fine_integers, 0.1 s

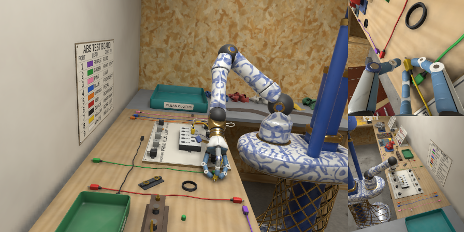R 365 315 23, 1 75 -67, -2 -67 -75, 26, tips 0 -21 146, 19 10 146, -18 10 147. Base. Camera 524 1164 516, 2 -95 -31, -100 -5 8
36515,31468,2327,-22992,256,-52,2589,0,-2087,14629,1853,1047,14627,-1808,1005,14650,0,0,0

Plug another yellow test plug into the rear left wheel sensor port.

36689,31729,2204,-22974,322,-94,2629,0,-2062,14651,1827,1043,14618,-1764,950,14577,-5,9,3
